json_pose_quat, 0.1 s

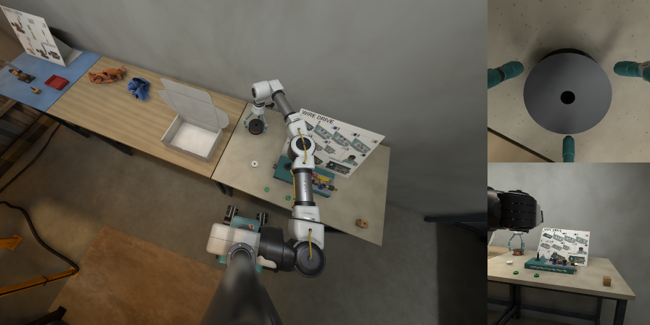R 712 57 45, 0 0 -100, -100 9 0, 115, tips 0 -64 200, 55 32 199, -56 32 200. Base. Camera 96 8 954, 35 8 -93, 21 -98 0
{"arm": {"position": [0.712, 0.057, 0.045], "rotation": [0.002, 0.675, -0.738, -0.001], "gripper": 0.115, "thumb": [0.000, -0.064, 0.200], "index": [0.055, 0.032, 0.199], "middle": [-0.056, 0.032, 0.200]}, "base": [0.000, 0.000, 0.000]}

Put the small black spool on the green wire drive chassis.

{"arm": {"position": [0.712, 0.057, 0.019], "rotation": [0.001, 0.676, -0.737, -0.001], "gripper": 0.116}}
